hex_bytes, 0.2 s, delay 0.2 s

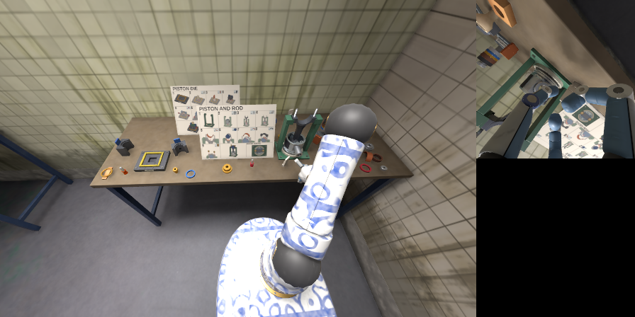R 340 682 501, 6 55 84, -97 24 -9, 11, tips 0 -3 148, 16 9 108, -17 9 109. Base. Camera 752, 0 77 63, 100 0 0

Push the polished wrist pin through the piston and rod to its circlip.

7ED7FD80F7FC7F08F9EEA800800800800800800800800800800800800
